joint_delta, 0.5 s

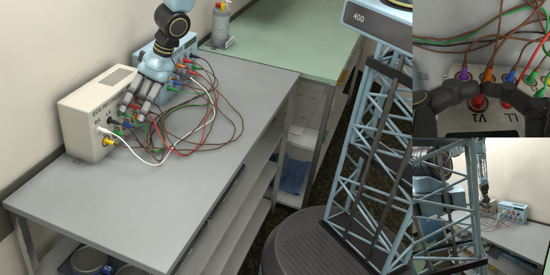R joints 41 59 4 105 -41 0 -40, 625 -412 103, 26 -13 -96, 73 67 11, 1, tips 0 -14 157, 30 107 171, 0 11 159, -30 108 170. Torso joints 754. Base. Camera 1048 683 790, -42 -71 -57, -87 48 4

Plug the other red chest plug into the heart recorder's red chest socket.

R512503515485495516495499t500522485i500491504m500466473r500491505 B500500500
